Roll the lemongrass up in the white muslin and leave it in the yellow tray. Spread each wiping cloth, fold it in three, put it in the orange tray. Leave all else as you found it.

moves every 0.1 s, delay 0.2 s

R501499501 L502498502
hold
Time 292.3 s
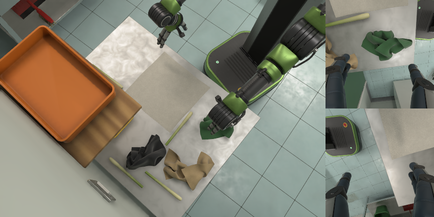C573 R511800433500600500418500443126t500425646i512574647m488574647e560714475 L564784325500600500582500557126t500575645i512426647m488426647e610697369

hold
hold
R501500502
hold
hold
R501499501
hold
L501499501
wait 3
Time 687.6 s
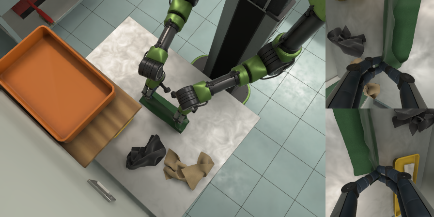C573 R483802359473591469440458432000t500490644i512502646m488501646e524730441 L517802330472591469560542568000t500506646i512495647m488501646e600729368

R497493497 L498493496
hold
hold
hold
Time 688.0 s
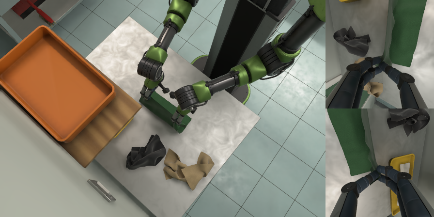C573 R482799357472590467441457432000t500490644i512502646m488501646e524730441 L515799329472590467559543568000t500506646i512495647m488501646e599729368

hold
hold
hold
hold
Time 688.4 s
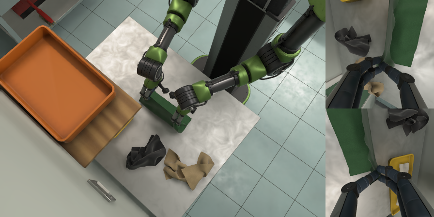C573 R481799357472590467441457432000t500490644i512502646m488501646e524730440 L515799328472590467559543568000t500506646i512495647m488501646e599729368

hold
hold
hold
hold
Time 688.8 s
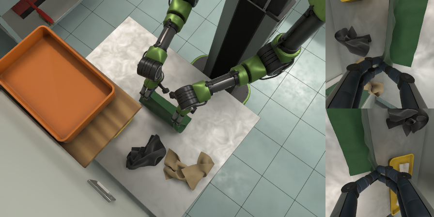C573 R481799357472590467441457432000t500490644i512502646m488501646e524730440 L515799328472590467559543568000t500506646i512495647m488501646e599729368

R501503501 L502503501499500501500
R501507501499500501500 L502507501
R501513502498500502500 L503513503498500502500
R502517503497500503500 L505517504497500502500
R504519506496500504500 L508519508496500503500
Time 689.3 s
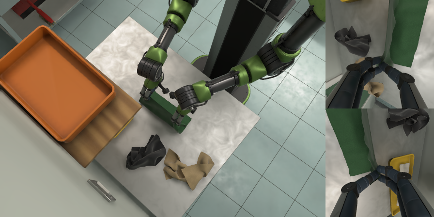C573 R481800357471590467441456433000t500490644i512502646m488501646e524730441 L515800328471590467559544568000t500506646i512495647m488501646e600729368

R508519510495500504500 L510519511495500504500
R511518514495500505500 L512518513495501505500
R512516515494500505500 L514517514495501505500
R512515515494500505500 L514516514494500505500
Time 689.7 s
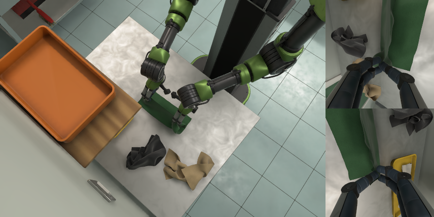C573 R483807358467587463443450435000t500490644i512502645m488501646e526730445 L517807331468587462557550565000t500506646i512495647m488501646e605730371

R512515514494500505500 L513516514494500505500
R511515514494500505500 L512516513494500505500
R511516514494500505500 L512516512494500506500
R510514513494500505500 L511514512495500505500
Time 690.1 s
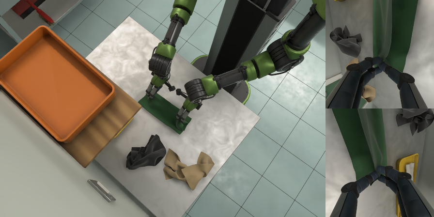C573 R487812363462582457446443438000t500490644i512502645m488501646e529729453 L521812335463582457554557562000t500506646i512495647m488501646e611730373

R509511511495500504500 L510511510496500504500
R508509510496500503500 L509510509496500503500
R507508508497500503500 L508509508497500503500
R505507507 L507507507497500503500
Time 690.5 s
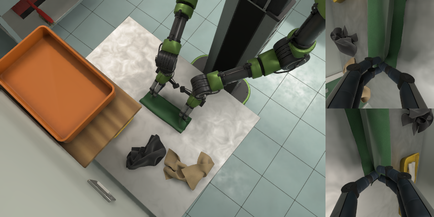C573 R490817367458577452449436442000t500490644i512501645m488501645e531729458 L524817339458577452551563558000t500506646i512495647m488501646e616729374

R504505506498500502500 L505505505
hold
hold
hold
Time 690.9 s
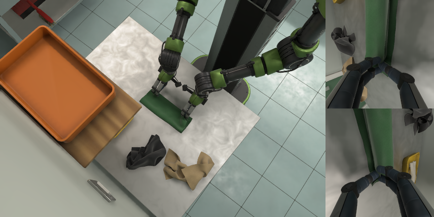C573 R492819368456575450450434444000t500490644i512501645m488501645e531728461 L526819341456575450549566556000t500506646i512495647m488501646e618729374

hold
R501500502 L502500501
R502500503 L503500502
R503500504 L505500504
R504500505 L506500505
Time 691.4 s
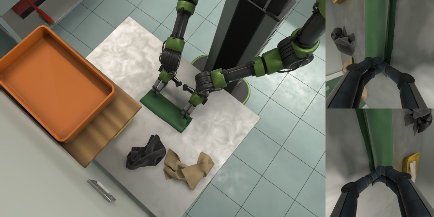C573 R492820369456574450451433444000t500490644i512501645m488501645e531728461 L526820341456575450549566556000t500506646i512495647m488501646e618729374

R504500505 L505500505
R503500505 L504500504
hold
hold
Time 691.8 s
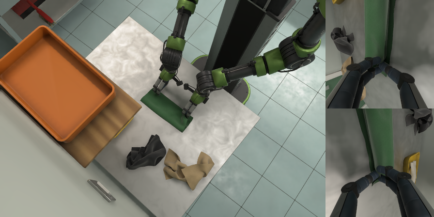C573 R493820370456574450451433444000t500490644i512501645m488501645e531728462 L527820343456575450549567556000t500506646i512495647m488501646e620729374

hold
R501499501i500483491m500484491 L502499501m500516490
R502498502t500514493i500492495m500493495 L503498501t500484490i500511493m500507494
R502497502t500498499i500508500m500509500 L503497502t500503497i500495498m500490499
R502497503t500487501i500519501m500517501 L503497502t500515500i500484500m500485500
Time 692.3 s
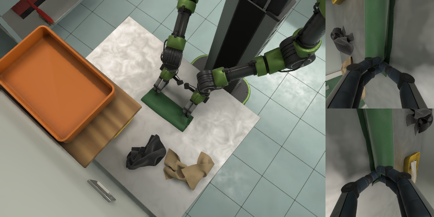C573 R493820371456574450451433444000t500490644i512502645m488502645e532728463 L528820343456575450549567556000t500506646i512494647m488500645e620729374

R502497502t500484501i500521501m500521501 L503497502t500519501i500483501m500478502
R502497502t500487502i500516501 L502497502m500482502
R502497502t500495501i500507501m500508501 L501497502t500507500i500494500m500490501
R502497502i500502500 L501497502
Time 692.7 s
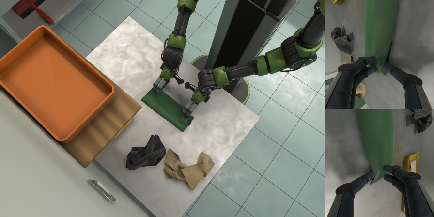C573 R494819371456574450451433444027t500477645i512521646m488521646e532728464 L529819343456575450549566556026t500523645i512478647m488480646e621729374

R502497502 L501497502
R502497502 L502497502
R502497502 L502497502
R502497503 L503497503
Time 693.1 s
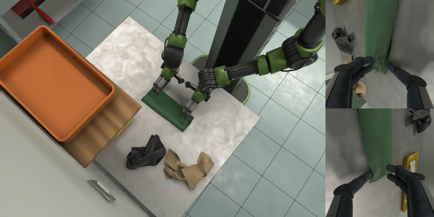C573 R494818372456574450451433444031t500476646i512523646m488524647e532727465 L529818344456575450549567556030t500524645i512477646m488477646e622729374

R504497505 L505497505
R507496508 L507496508
R507494508500502498500 L507494508502498500500
R506491507501504495500 L506491507505496500500
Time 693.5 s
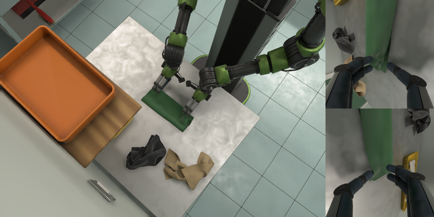C573 R496817373456574450451433444031t500476646i512523646m488524647e532727467 L530817345456575450549566556031t500524645i512477646m488477646e624728374

R502487504502507491500 L504486503509493499500
R499483502503509488500 L503483499512491499500
R496480501503510486500 L502480496513490499500
R495479501503510487500 L501480495513490499500
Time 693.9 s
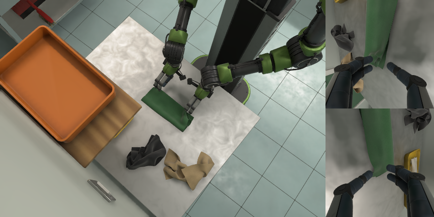C573 R497813375459579454441439447031t500476646i512523646m488524647e533727468 L532813347460579454545561565031t500525645i512477646m488477646e626728375

R497485500502507491500 L501485497509493499500
R499492500
hold
hold
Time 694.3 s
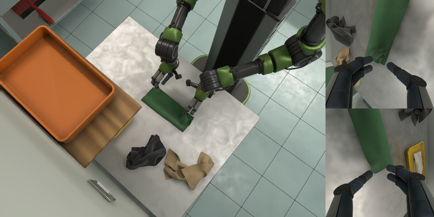C573 R496808375466585460430448451031t500476646i512523646m488524647e535727465 L532808346465585460540552576031t500525645i512477646m488477646e625728377

hold
R499499499500507497500t500494500i500506501m500505500 L499500499503493501500t500506500i500494500m500494500
R497499496500514494500 L497500497506486501500
R496499494500519492500i500505500 L495499496508481502500
R496500494500520491500 L494499495509480502500i500498500
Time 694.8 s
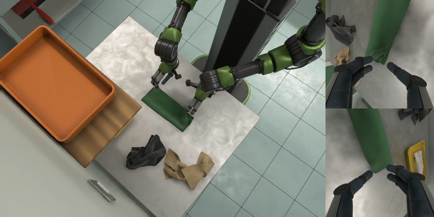C573 R495808375465586461427450454036t500473646i512526647m488526647e535727464 L532808346467586461536550579036t500527645i512474646m488474647e624728377

R497500495500521491500 L494499495509479502500
R497499495500521490500 L495499495509479501500
R497499494500521490500 L496499496509479501500
R497499495500521490500 L496499496510480501500
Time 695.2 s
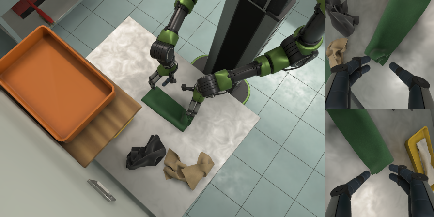C573 R494808373466589470413458474042t500470646i512529647m488528647e534728460 L530808344474589463514542590042t500530645i512471646m488471647e620729376

R496499494500520491500 L496499496510480502500
R497499495500520491500 L495499495509480502500
R496499494500520491500 L495499495509479502500
R496499494500521491500 L495499495509479502500
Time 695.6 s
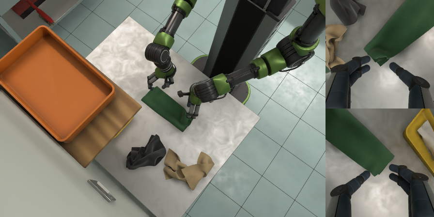C573 R493808371470593478405469497042t500470646i512529647m488528647e532729456 L529808342482593468491531595042t500530645i512471646m488471647e617729376

R496499495500521491500 L496499496509479502500
R496499495499521491500 L496499496509480501500
R497499495499520491500 L495499496509480501500
R496499495499520491500 L495499495509480502500
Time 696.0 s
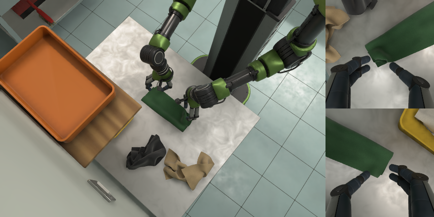C573 R491808369476596485404480521042t500470646i512529647m488528647e531729453 L527808341488596475467520592042t500530645i512471646m488471647e615729375

R496499495500520491500 L496499495509479502500
R496499495500521491500 L496499495509479502500
R496499495500521491500 L496499495509479502500
R497499495500520491500 L496499496509480501500
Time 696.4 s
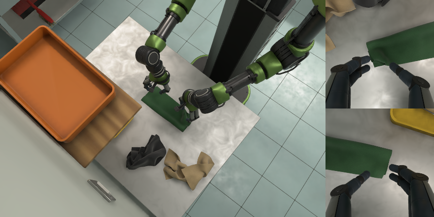C573 R490807367484598489411490544042t500470646i512529647m488528647e530729450 L525807339491598483445510583042t500530645i512471646m488471647e613730374

R497499496500516492500 L497499496507484501500
R498499498500512495500 L497499497505488501500
R499499499499507497500
hold
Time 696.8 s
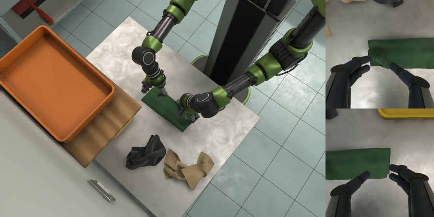C573 R489807366492599492422499563042t500470646i512529647m488528647e529730449 L524807337493599491428501569042t500530645i512471646m488471647e612730374

hold
hold
R502505500502500500500 L499505502501500499500
R503512499503500499500 L497512502501500497500
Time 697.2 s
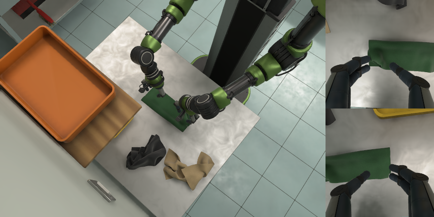C573 R488807366493599492425500566042t500470646i512529647m488528647e529730449 L523807337493599492425500566042t500530645i512471646m488471647e612730374

R505520498506500497500 L494520503503500494500
R506526497508500496500 L493526503504500491500
R505525498 L494524502503500492500
R503520500504500498500 L497520501
